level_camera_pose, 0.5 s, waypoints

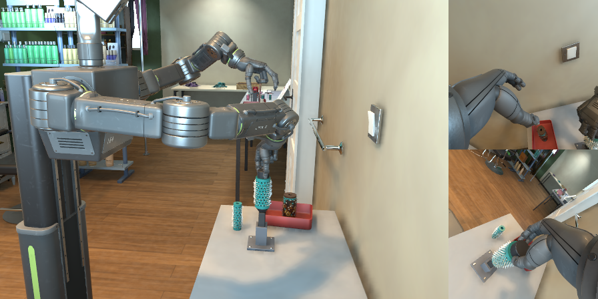R 113 344 1061, -1 100 0, -17 0 99, 30, tips 13 17 104, 20 59 105, 5 60 105, -8 34 55, -18 33 49. L 122 122 1223, 27 88 -39, -96 24 -12, 64, tips 13 -1 104, 19 -78 105, 6 -78 105, -8 -34 55, -18 -33 50. Base. Camera 573, 0 25 97, 100 -1 0
R528586515499600500483500599030t500500500i500500500m500500500r500500500l500500500 L531531556527588461404524488064t500500500i500500500m500500500r500500500l500500500 B500500500

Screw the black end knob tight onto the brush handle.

R528586515500600499556500583011t502522494i499490498m500490497r500500499l501500499 L530531556527588461404524489064i500499500
